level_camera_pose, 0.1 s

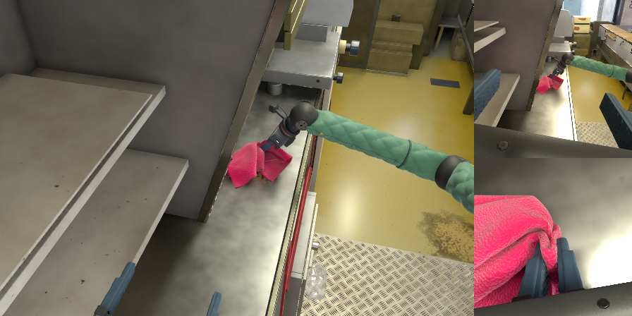R 99 942 1174, -53 80 28, 46 0 89, 10. L -88 494 318, 23 7 97, 95 22 -24, 110. Camera 1928, 0 65 76, 100 0 0
R525735543447580528546500589010 L478623329523507597595522476110

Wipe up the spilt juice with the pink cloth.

R530736545448580529547500588006
